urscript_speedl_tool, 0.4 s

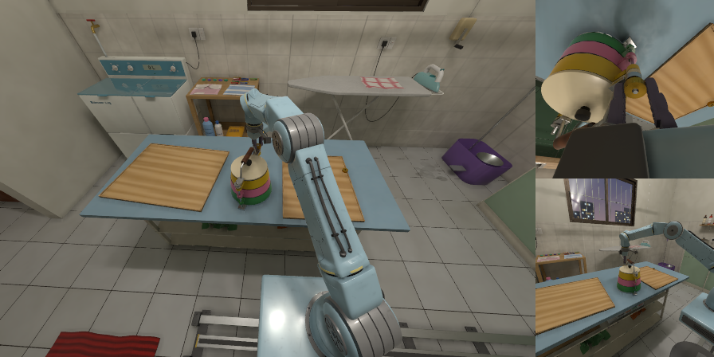R -53 490 641, 0 100 0, 68 0 73, 26. Base. Camera 675, 0 74 67, 100 0 0

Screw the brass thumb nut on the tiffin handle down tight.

speedl(in_tool([0.025, 0.011, 0.000, 0.00, 0.01, 2.06]), a=5)
rq_move(196)
set_base([0.000, 0.000, 0.000])
